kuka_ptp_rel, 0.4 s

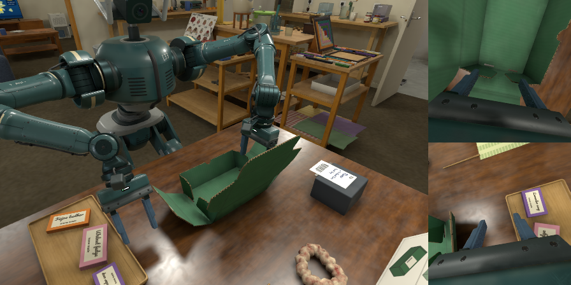R joints 110 62 -122 115 -120 56 -112, 520 -299 821, 56 -4 -83, -7 -100 0, 59. L joints 114 21 -125 82 -59 65 -47, 526 106 837, 0 -10 -100, -100 7 -1, 87. Torso joints 259. Base. Camera 911 -438 1314, -61 58 -54, 68 73 2

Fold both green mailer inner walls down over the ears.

L: PTP_REL {A1 1.13, A2 0.99, A3 -1.57, A4 5.17, A5 -4.48, A6 -5.91, A7 4.29}
L: GRIP(60.7)
